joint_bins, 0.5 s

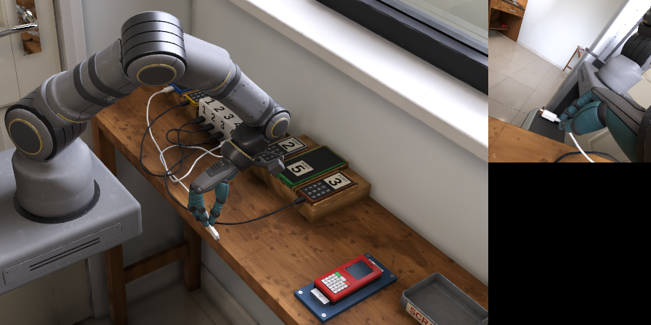R joints 62 43 45 112 144 -89 25, 272 -161 846, -18 -17 -97, -95 28 12, 0, tips 12 31 105, 18 42 105, 4 42 106. Torso joints 523. Base. Camera -267 -941 1689, 50 63 -60, 81 -59 5

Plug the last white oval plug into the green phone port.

130 139 124 127 124 133 136 2 128 128 128 128 128 128 128 128 128 128 128 128 128
